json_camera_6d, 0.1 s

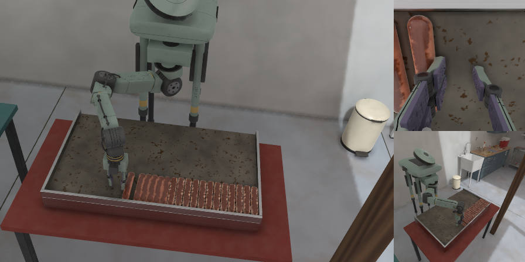R -312 200 1599, -9 73 68, -99 -12 0, 36. Base. Camera 1284, 9 -73 -68
{"arm": {"position": [-0.312, 0.200, 1.599], "rotation": [-0.085, 0.675, -0.733, -0.992, -0.122, 0.003], "gripper": 0.036}, "base": [0.000, 0.000, 0.000]}

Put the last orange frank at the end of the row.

{"arm": {"position": [-0.300, 0.203, 1.601], "rotation": [-0.084, 0.673, -0.735, -0.993, -0.121, 0.002], "gripper": 0.036}, "base": [0.000, 0.000, 0.000]}
